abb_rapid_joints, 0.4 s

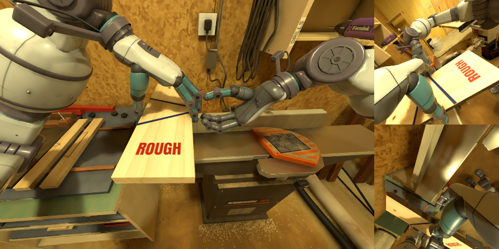R joints 128 70 -81 130 127 -53 143, 557 -61 1067, -1 100 -1, 0 -1 -100, 50, tips 21 22 153, 30 93 155, 6 93 155. L joints 104 38 -36 126 104 -96 -4, 515 57 1073, 0 1 -100, -1 100 1, 119, tips 21 7 153, 30 -134 150, 6 -134 152. Torso joints 300. Base. Head 0 40. Camera 258 0 1259, 77 0 -64, 0 -100 0
T_ROB_R: MoveAbsJ [127.7,69.6,-81.4,130.3,126.7,-52.5,142.7], vmax, fine, tool0;
T_ROB_R: g_MoveTo 50.4;
T_ROB_R: Set_thumb [21.2,22.3,153.3];
T_ROB_R: Set_index [29.7,92.7,155.0];
T_ROB_R: Set_middle [5.6,93.4,154.7];
T_ROB_L: MoveAbsJ [104.0,37.5,-35.6,126.2,104.0,-96.2,-3.6], vmax, fine, tool0;
T_ROB_L: g_MoveTo 119.0;
T_ROB_L: Set_thumb [21.0,7.4,153.5];
T_ROB_L: Set_index [29.9,-134.3,150.1];
T_ROB_L: Set_middle [5.7,-134.2,151.8];
Set_torso [300.1];
Set_base [0.0,0.0,0.0];
Set_head [-0.1,40.1];

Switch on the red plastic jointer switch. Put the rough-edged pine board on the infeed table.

T_ROB_R: g_MoveTo 50.6;
T_ROB_R: Set_thumb [21.2,22.4,153.3];
T_ROB_R: Set_index [29.7,92.9,155.0];
T_ROB_L: MoveAbsJ [104.2,37.5,-35.6,126.3,104.0,-96.2,-3.6], vmax, fine, tool0;
T_ROB_L: g_MoveTo 106.5;
T_ROB_L: Set_thumb [22.0,-24.6,156.5];
T_ROB_L: Set_index [29.1,-113.5,155.6];
T_ROB_L: Set_middle [5.7,-121.2,153.8];
